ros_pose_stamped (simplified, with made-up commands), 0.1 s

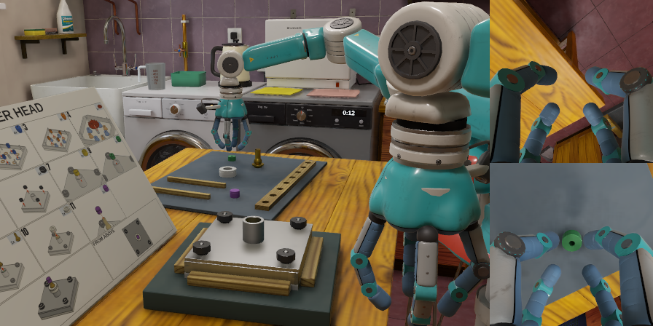R 361 -663 54, 1 0 -100, -43 -90 -1, 35, tips 0 -24 123, 24 0 123, 0 24 123, -24 0 123. L 380 302 145, 1 0 -100, -91 41 -1, 38, tips 0 26 123, 26 0 123, 0 -26 123, -26 0 123. Base. Camera 606 666 383, -20 -94 -27, -98 21 -1
right_pose: {position: {x: 0.3608, y: -0.6630, z: 0.0540}, orientation: {x: -0.975, y: 0.222, z: -0.004, w: 0.002}}
right_gripper: {position: 0.0346}
right_thumb: {thumb_x: 0.0000, thumb_y: -0.0239, thumb_z: 0.1232}
right_index: {index_x: 0.0237, index_y: 0.0000, index_z: 0.1233}
right_middle: {middle_x: 0.0000, middle_y: 0.0241, middle_z: 0.1234}
right_ring: {ring_x: -0.0237, ring_y: 0.0000, ring_z: 0.1233}
left_pose: {position: {x: 0.3800, y: 0.3024, z: 0.1446}, orientation: {x: -0.545, y: 0.838, z: -0.001, w: 0.003}}
left_gripper: {position: 0.0380}
left_thumb: {thumb_x: 0.0000, thumb_y: 0.0259, thumb_z: 0.1231}
left_index: {index_x: 0.0261, index_y: 0.0000, index_z: 0.1228}
left_middle: {middle_x: 0.0000, middle_y: -0.0255, middle_z: 0.1228}
left_ring: {ring_x: -0.0257, ring_y: 0.0000, ring_z: 0.1229}
base: {forward: 0.0000, left: 0.0000, turn_left: 0.000}

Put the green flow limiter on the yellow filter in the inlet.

right_pose: {position: {x: 0.3611, y: -0.6629, z: 0.0509}, orientation: {x: -0.975, y: 0.222, z: -0.004, w: 0.002}}
right_gripper: {position: 0.0349}
right_thumb: {thumb_x: 0.0000, thumb_y: -0.0239, thumb_z: 0.1233}
right_index: {index_x: 0.0240, index_y: 0.0000, index_z: 0.1234}
right_middle: {middle_x: 0.0000, middle_y: 0.0245, middle_z: 0.1235}
right_ring: {ring_x: -0.0240, ring_y: 0.0000, ring_z: 0.1234}
left_pose: {position: {x: 0.3799, y: 0.3024, z: 0.1446}, orientation: {x: -0.545, y: 0.838, z: -0.002, w: 0.003}}
left_gripper: {position: 0.0389}
left_thumb: {thumb_x: 0.0000, thumb_y: 0.0261, thumb_z: 0.1229}
left_index: {index_x: 0.0263, index_y: 0.0000, index_z: 0.1229}
left_middle: {middle_x: 0.0000, middle_y: -0.0254, middle_z: 0.1225}
left_ring: {ring_x: -0.0254, ring_y: 0.0000, ring_z: 0.1221}
